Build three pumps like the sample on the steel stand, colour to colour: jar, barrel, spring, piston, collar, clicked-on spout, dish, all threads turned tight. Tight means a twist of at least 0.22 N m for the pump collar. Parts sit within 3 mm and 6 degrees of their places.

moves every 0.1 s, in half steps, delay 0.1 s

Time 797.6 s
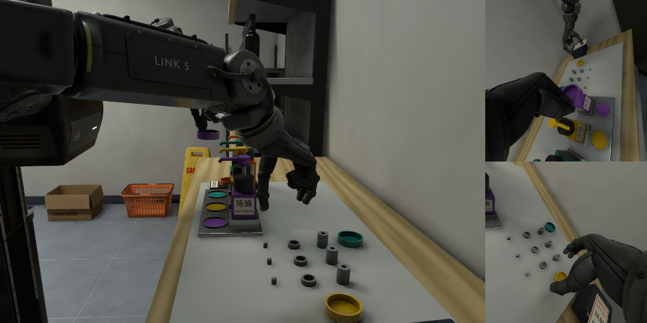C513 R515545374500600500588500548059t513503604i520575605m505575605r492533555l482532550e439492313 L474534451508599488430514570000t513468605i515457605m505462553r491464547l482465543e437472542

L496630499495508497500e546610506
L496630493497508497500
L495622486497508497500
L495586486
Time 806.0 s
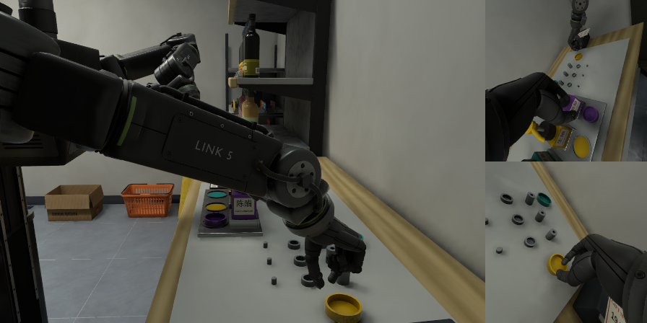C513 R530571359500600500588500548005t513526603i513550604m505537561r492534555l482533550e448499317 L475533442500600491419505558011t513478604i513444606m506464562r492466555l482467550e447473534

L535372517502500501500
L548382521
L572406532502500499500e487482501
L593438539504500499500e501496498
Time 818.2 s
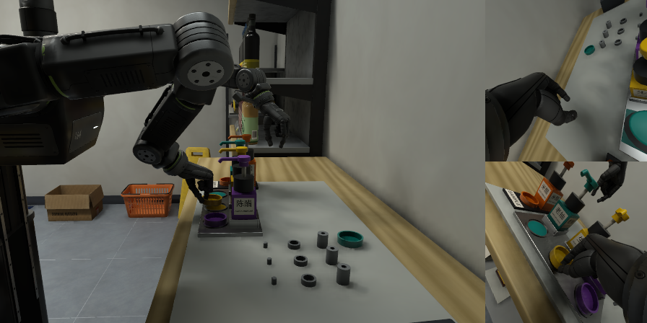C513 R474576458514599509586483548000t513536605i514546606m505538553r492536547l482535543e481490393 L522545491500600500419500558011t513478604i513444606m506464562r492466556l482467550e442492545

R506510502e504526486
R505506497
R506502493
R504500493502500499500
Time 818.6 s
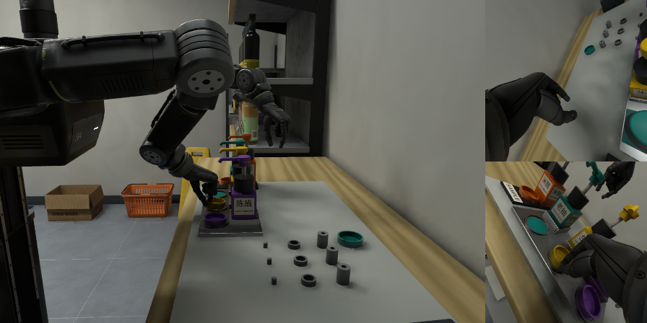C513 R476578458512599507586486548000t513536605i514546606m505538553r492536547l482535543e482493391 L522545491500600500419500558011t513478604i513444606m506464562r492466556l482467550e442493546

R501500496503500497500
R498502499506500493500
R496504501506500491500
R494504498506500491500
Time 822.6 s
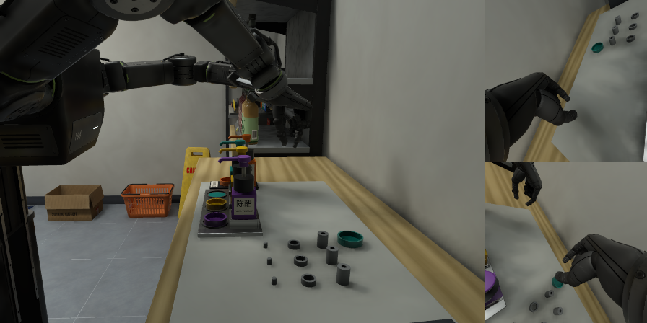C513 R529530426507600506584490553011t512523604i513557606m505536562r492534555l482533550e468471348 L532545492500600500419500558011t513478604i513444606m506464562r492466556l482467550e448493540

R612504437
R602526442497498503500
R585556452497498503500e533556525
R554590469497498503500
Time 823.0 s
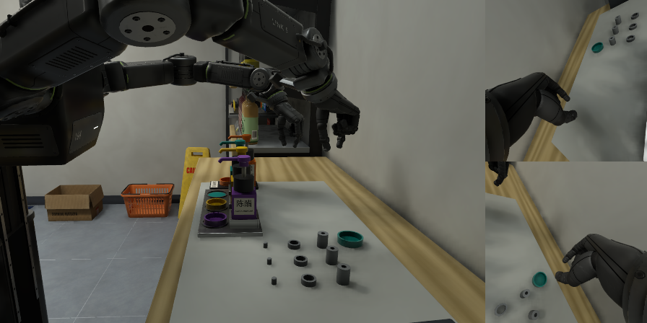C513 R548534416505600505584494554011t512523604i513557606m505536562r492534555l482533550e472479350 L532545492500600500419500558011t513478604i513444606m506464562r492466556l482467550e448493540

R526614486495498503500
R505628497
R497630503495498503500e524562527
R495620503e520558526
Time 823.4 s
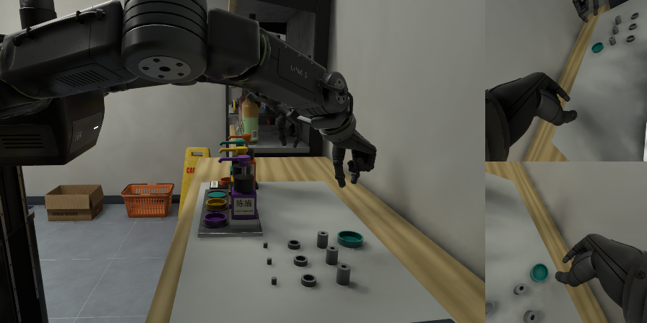C513 R551555414502600502583497555011t512523604i513557606m505536562r492534555l482533550e476489353 L532545492500600500419500558011t513478604i513444606m506464562r492466556l482467550e448493540

R498602501497498503500e519552530
R498578501e514544524
R498554501498498501500e509534519
R496530501498500501500
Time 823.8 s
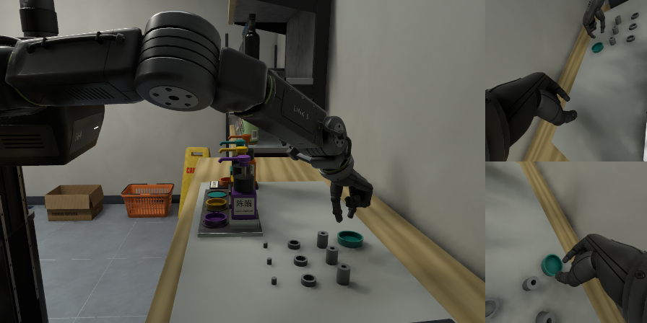C513 R551570414501600501583499556011t512523604i513556606m505536562r492534555l482533550e479497357 L532545492500600500419500558011t513478604i513444606m506464562r492466556l482467550e448494540

hold
R496502499
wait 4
R496498501
hold
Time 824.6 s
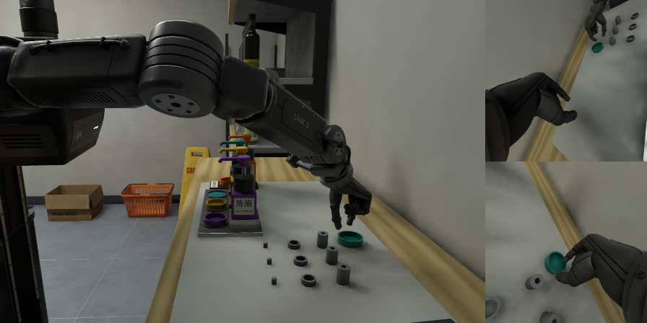C513 R551572414500600500583500556011t512523604i513556606m505536562r492534555l482533550e479497358 L532545492500600500419500558011t513478604i513444606m506464562r492466556l482467550e448493540

R496498501
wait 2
R496510499
R496524499
R496540499
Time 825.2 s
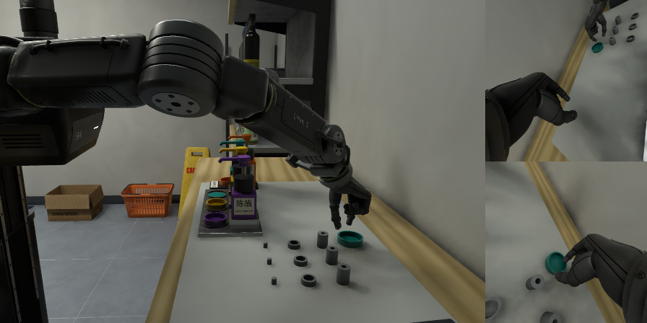C513 R551573414500600500583500556011t512523604i513556606m505536562r492534555l482533550e479498358 L532545492500600500419500558011t513478604i513444606m506464562r492466556l482467550e448493540

R496544499
R494538498
R496524499
hold
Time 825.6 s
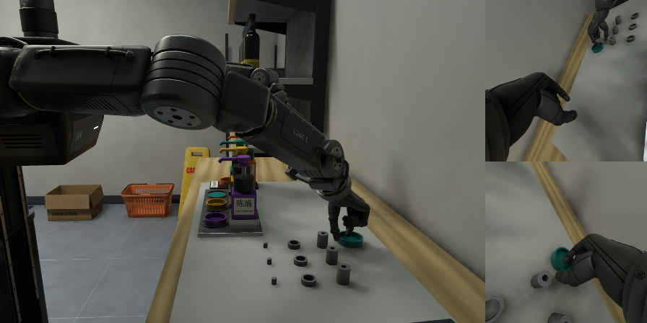C513 R551580414500600500583500556011t512523604i513556606m505536562r492534555l482533550e479502359 L532545492500600500419500558011t513478604i513444606m506464562r492466556l482467550e448493540

hold
hold
Rt500502500i500495499
Rt500505500i501493500
hold
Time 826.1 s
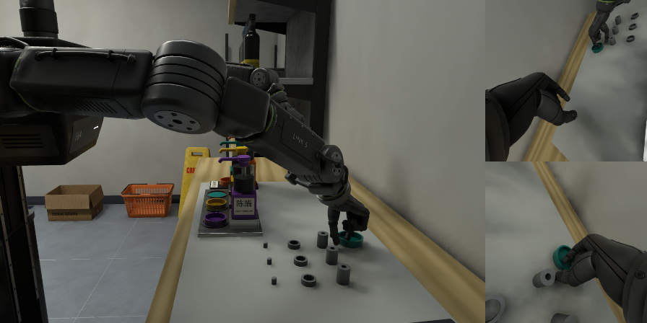C513 R551581414500600500583500556010t512523604i512556606m505536562r492534555l482533550e479503359 L532545492500600500419500558011t513478604i513444606m506464562r492466556l482467550e448493540

Rt500504500i501495500
Rt500504500i500494500
Rt500504500i500494500
Rt500504500i501494499
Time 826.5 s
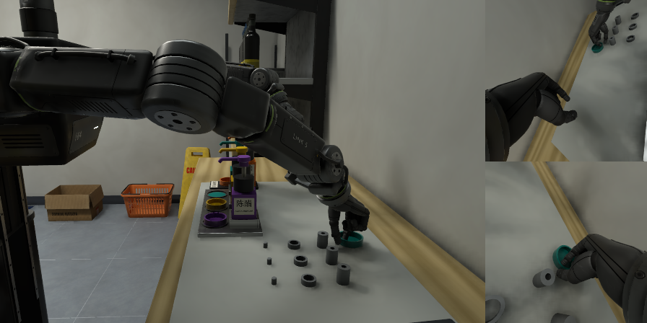C513 R551581414500600500583500556000t513529604i513548606m505536562r492534555l482533550e479503359 L532545492500600500419500558011t513478604i513444606m506464562r492466556l482467550e448493540

Rt500504500i501495499
Rt500504500
Rt500503499i500496499
R496494499t501507497i502491497m500500498r500500498l500501498
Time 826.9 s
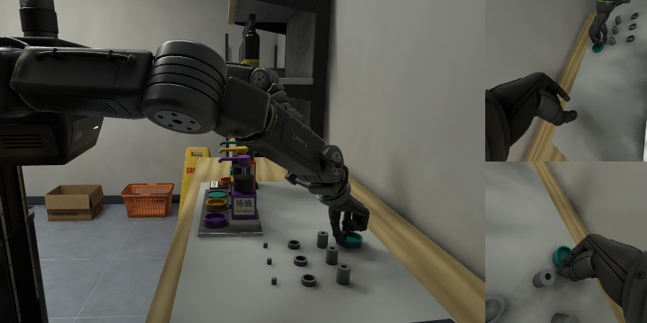C513 R551581414500600500583500556000t513532605i514544606m505536562r492534555l482533550e479503359 L532545492500600500419500558011t513478604i513444606m506464562r492466556l482467550e448493540

R496488499t501508496i502490496m500500497l501500498
R496474499t501510497i502489496r500500498
R496458501m500500497r500500498l501501498
R496430501i501491496m500500497r500500498l501500498e496464491
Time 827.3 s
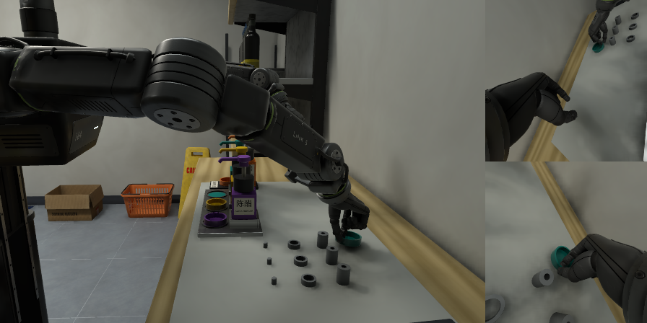C513 R551579414500600500583500556000t513532604i515542605m505536560r492534553l482533548e479502359 L532545492500600500419500558011t513478604i513444606m506464562r492466556l482467550e448493540

R496406499502498499500i501490496r500500498e492452483
R496384499t502509497m500500497r500500498l500500498e487442480
R496372499502498499500e485444479
R496366499502498499500t503509497m500500497r500500498l500500498e484448481
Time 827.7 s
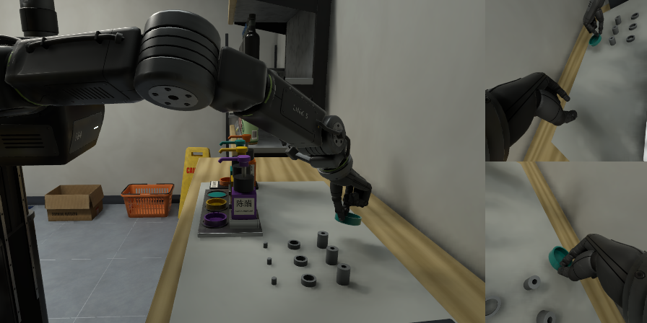C513 R551562414501600501582499557000t512533604i515543606m505536556r492534551l483533546e477491355 L532545492500600500419500558011t513478604i513444606m506464562r492466556l482467550e448493540

R496364499502498499500e483448485
R491366502502498499500r500501498l500501498e484450490
R486368507503498497500m500501499l500501499e484452492
R465380522e479446492
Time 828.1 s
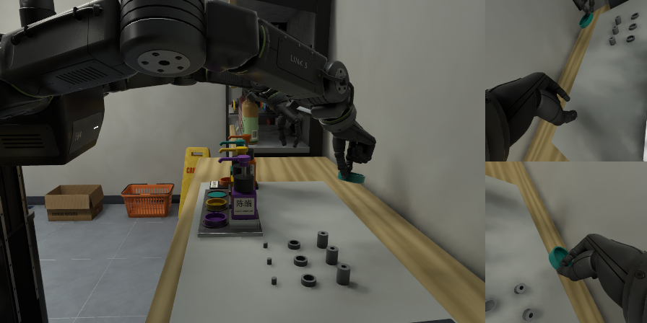C513 R550539414502600502582497557000t513533604i515543606m505536554r492535549l482534544e474482351 L532545492500600500419500558011t513478604i513444606m506464562r492466556l482467550e448493540

R444396539503498497500e478444496
R421426556m500501499r499501499l500501499e476444498
R403456568502498499500e479452501
R395480576504498499500e481454507
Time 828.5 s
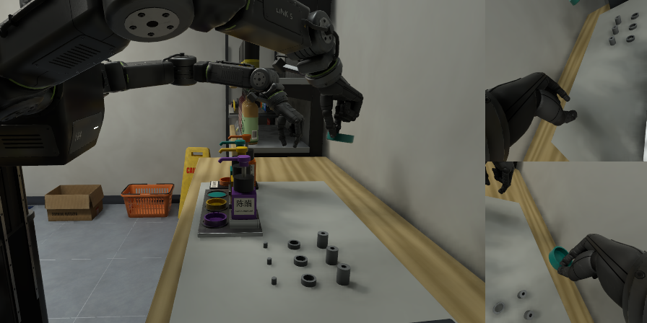C513 R541523421504600504581494558000t513533604i515543606m505538553r492535548l482535543e469472350 L532545492500600500419500558011t513478604i513444606m506464562r492466556l482467550e448493540

R390494578504498499500
R390498580504498499500
R390500580502498499500
R390500580502498499500
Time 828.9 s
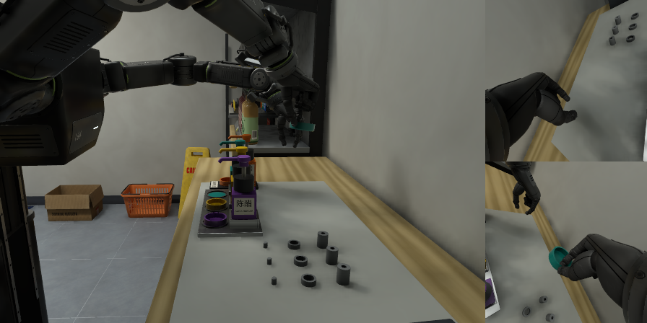C513 R523521435505600506581492559000t513533604i515543606m505538553r491536547l482535543e466464353 L532545492500600500419500558011t513478604i513444606m506464562r492466556l482467550e448493540

R390500580502498499500t504509497e496464545
R390500578504498499500e497464551
R390500578504498499500e497466559
R390500578504496499500e499470568
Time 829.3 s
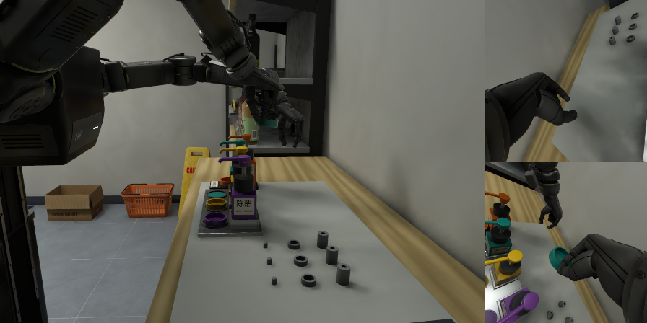C513 R504521448507599508580490559000t513533604i515543606m505538553r491536547l482535543e465457362 L532545492500600500419500558011t513478604i513444606m506464562r492466556l482467550e448493540

R390500578
R391502577504498499500
R393512575504498499500
R401536569505498497500
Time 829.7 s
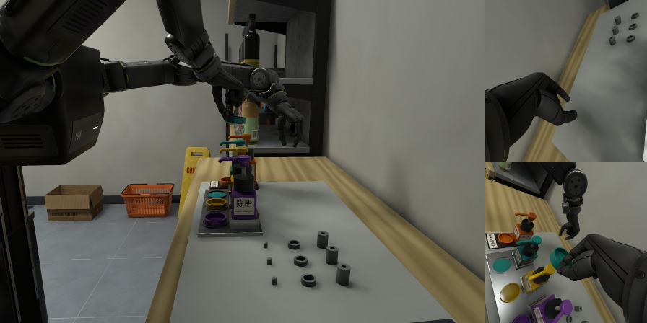C513 R487522460507599509579488560000t514533604i515543606m505538553r491536547l482535543e465454371 L532545492500600500419500558011t513478604i513444606m506464562r492466556l482467550e448493540

R414564560e514514597
R439594542502498499500e526538588
R463614523502498499500e536560574
R483626510505498497500e546582560
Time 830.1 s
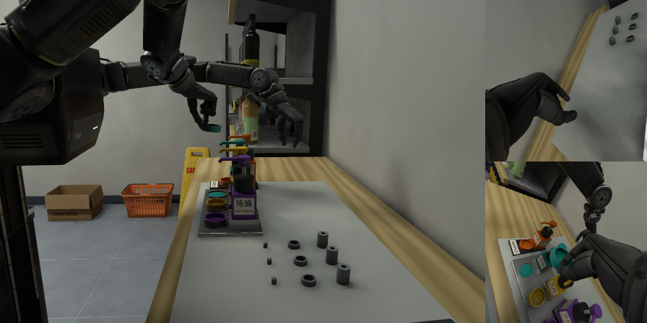C513 R472534472509599511578486561000t514533604i515543606m505538553r491536547l482535543e468458390 L532545493500600500419500558011t513478604i513444606m506464562r492466556l482467550e448494540

R492630506505498497500e554608545
R494630513505498497500e560640532
R496626522e553658525
R496612530505498497500e538656520
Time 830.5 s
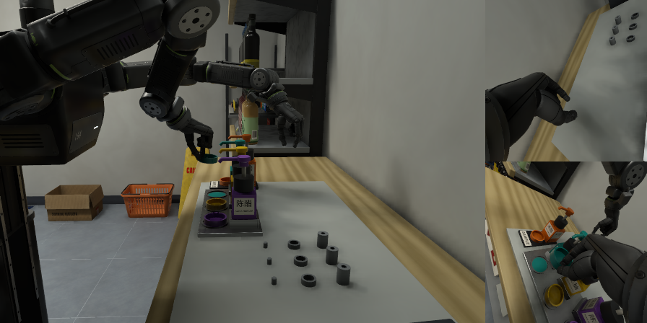C513 R471556475510599513577484561000t514533604i515543606m505538553r491536547l482535543e478479398 L532545492500600500419500558011t513478604i513444606m506464562r492466556l482467550e448493540

R496592532e523638514
R496558522e510594509
Re503548503
hold
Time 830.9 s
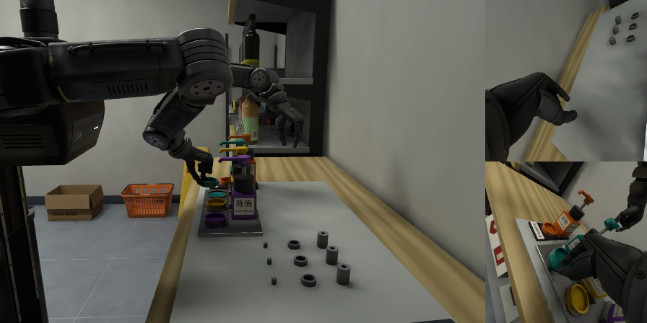C513 R470571480511598515577482562000t514533604i515543606m505538553r491536547l482535543e480497400 L532545493500600500419500558011t513478604i513444606m506464562r492466556l482467550e448493540

hold
hold
hold
hold
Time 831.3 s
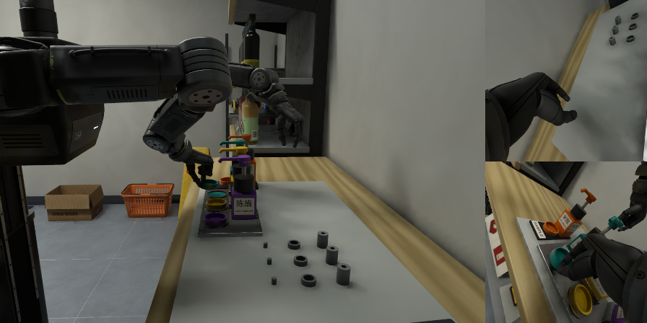C513 R470571480511598515577482562000t514533604i515543606m505538553r491536547l482535543e480497400 L532545492500600500419500558011t513478604i513444606m506464562r492466556l482467550e448493540

hold
R501498496
hold
hold
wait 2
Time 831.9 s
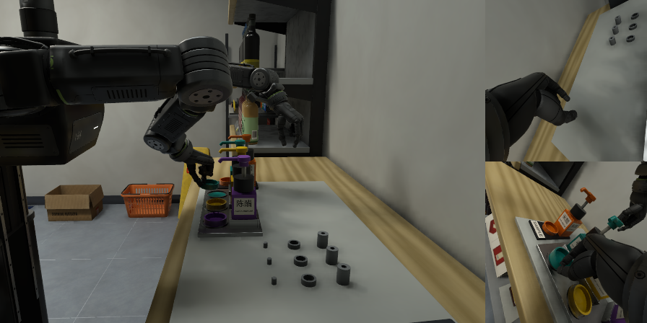C513 R471571479511598515577482562000t514533604i515543606m505538553r491536547l482535543e480497400 L532545492500600500419500558011t513478604i513444606m506464562r492466556l482467550e448493540

R497510505501500498500e501528498 Le503500497
R497520512e501548498 Le503500497
R497518512e500546500
Re501524498
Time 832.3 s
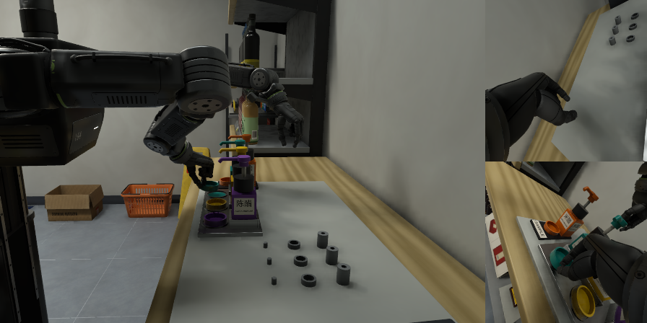C513 R470574481511598515577482562000t514533604i515543606m505538553r491536547l482535543e481503400 L532545492500600500419500558011t513478604i513444606m506464562r492466556l482467550e448493540

hold
hold
hold
hold
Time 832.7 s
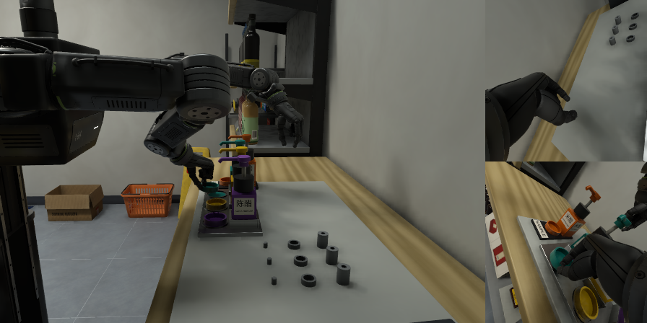C513 R470574481512598515577481562000t514533604i515543606m505538553r491536547l482535543e481504400 L532545492500600500419500558011t513478604i513444606m506464562r492466556l482467550e448493540

R510504501499500496500e502512492
R522510504497500495500e500528492
R528514505495500497500e500528494
R523514506494498500500
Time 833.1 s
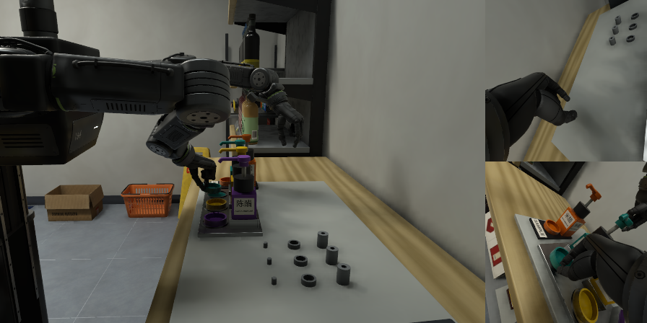C513 R473575482513598514576481562000t514533604i515543606m505538553r491536547l482535543e481507399 L532545492500600500419500558011t513478604i513444606m506464562r492466556l482467550e448493540

R514512504495500503500
R504508501
R503506497
R506502493
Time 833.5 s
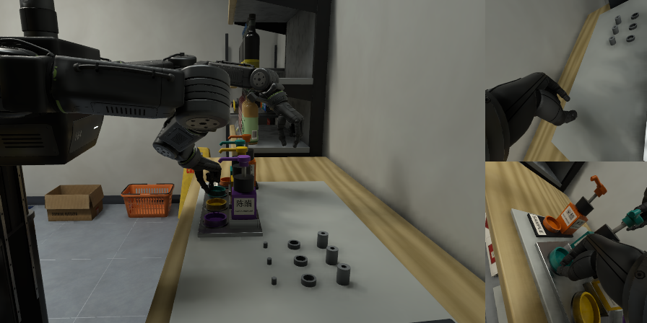C513 R475578483512599511576484562000t514533604i515543606m505538553r491536547l482535543e480508399 L532545492500600500419500558011t513478604i513444606m506464562r492466556l482467550e448493540

R506502493501500498500
R503500497503500497500
R498502499505500495500
R496502501508500494500
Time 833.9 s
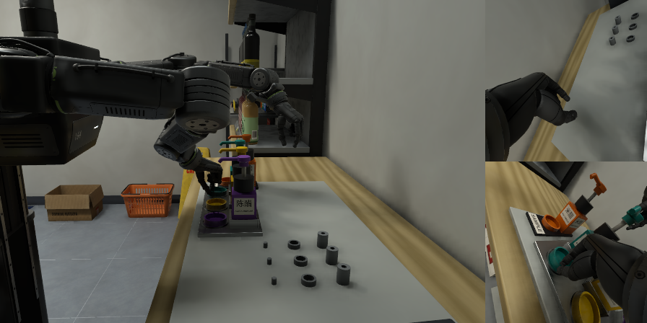C513 R476578482513598512576482562000t514532604i515543606m505538553r491536547l482535543e481509398 L532545492500600500419500558011t513478604i513444606m506464562r492466556l482467550e448493540

R494504498508500492500
R495504497508500492500
hold
R497502497503500497500
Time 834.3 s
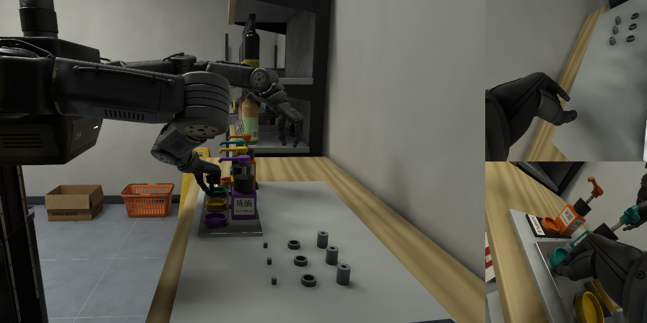C513 R476579483517597517575476561000t514533604i515543606m505538553r491536547l482535543e480511398 L532545492500600500419500558011t513478604i513444606m506464562r492466556l482467550e448493540

hold
hold
hold
Rt501505498i500495498
R499502498t501500500i500499500
